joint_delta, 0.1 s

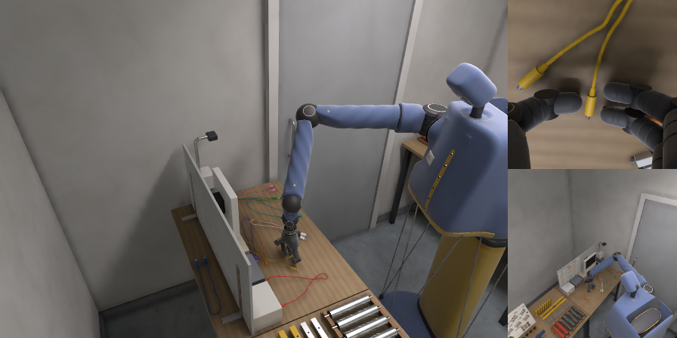R joints 94 13 -128 91 -56 5 -121, 740 -32 11, -5 -5 -100, 33 -94 3, 21, tips 0 -23 158, 15 21 160, -15 20 159. Torso joints 811. Base. Camera 955 1218 1389, -3 -83 -56, -100 6 -3

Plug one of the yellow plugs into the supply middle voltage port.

R490502503497502489491497t500501500i500498500m500499500
